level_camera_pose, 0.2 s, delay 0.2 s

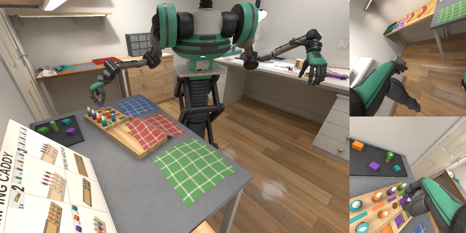R -434 401 832, -3 100 2, -100 -3 9, 13, tips 15 32 124, 24 58 125, 6 62 125, -10 43 56, -22 42 51. L 688 290 834, 0 100 0, 17 0 99, 96, tips 15 12 123, 21 -106 124, 4 -106 125, -13 -107 122, -28 -104 102. Base. Camera 512, -1 52 85, 100 2 0
R392600458497600502400497509013t500500500i500500500m500500500r500500500l500500500 L672573459500600500517500599096t500500500i500500500m500500500r500500500l500500500 B500500500

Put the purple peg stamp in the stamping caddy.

R392608458497600502400497509000t501517494i498493498m500491496l501499501 L672573458
